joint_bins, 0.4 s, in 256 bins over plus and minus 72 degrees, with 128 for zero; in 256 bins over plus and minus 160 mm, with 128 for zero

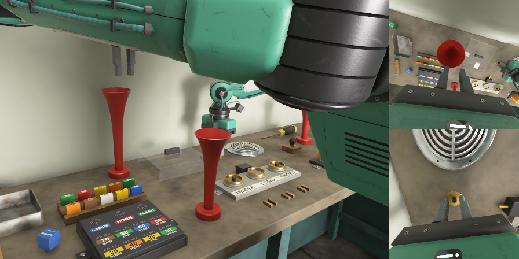R joints 81 24 -103 76 -95 72 -50, 667 -126 22, 0 0 -100, -97 -23 0, 25. L joints 99 34 -88 82 -84 97 -126, 675 194 304, 1 0 -100, 11 -99 0, 25. Torso joints 673. Base. Camera -103 508 412, 78 -55 -30, -56 -83 4

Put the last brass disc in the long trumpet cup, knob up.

126 127 128 126 127 127 127 57 128 128 128 128 128 128 128 57 128 128 128 128
